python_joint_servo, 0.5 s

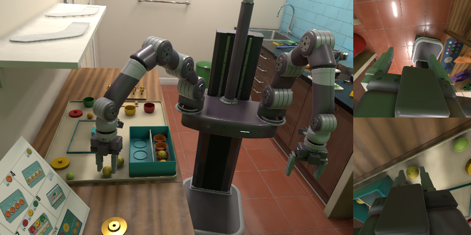R joints 31 40 6 83 4 46 -35, 486 -436 36, 9 0 -100, 1 -100 0, 41. L joints 16 9 24 118 0 29 -16, 351 271 26, 0 0 -100, 0 -100 0, 94. Torso joints 595. Base. Camera 1191 -152 681, -86 -7 -50, -13 99 8
right.servo_j([0.549, 0.707, 0.100, 1.453, 0.070, 0.802, -0.607])
right.gripper.move(0.041)
left.servo_j([0.279, 0.160, 0.412, 2.064, 0.001, 0.506, -0.280])
left.gripper.move(0.094)
torso.move(0.595)
base.move(0.000, 0.000, 0.000)

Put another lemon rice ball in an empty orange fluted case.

right.servo_j([0.549, 0.706, 0.099, 1.452, 0.069, 0.806, -0.606])
right.gripper.move(0.034)
